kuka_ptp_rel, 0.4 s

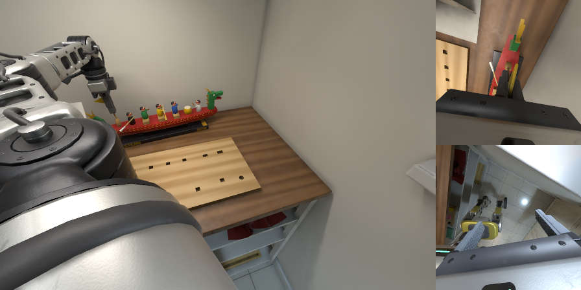R joints -8 134 49 115 -36 96 -145, 280 -211 404, 0 0 -100, 30 -95 0, 110. L joints 89 105 -88 47 -91 91 -74, 133 767 153, 0 0 -100, 29 96 0, 5. Torso joints 480. Base. Head 52 42. Camera 92 65 481, 47 59 -66, 78 -62 0

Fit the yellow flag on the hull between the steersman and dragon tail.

R: PTP_REL {A1 -0.03, A2 0.07, A3 0.02, A4 -0.03, A5 0.02, A6 -0.02, A7 0.01}
L: PTP_REL {A1 0.05, A2 0.03, A3 -2.16, A4 0.04, A5 1.42, A6 -1.54, A7 0.00}
L: GRIP(0.0)
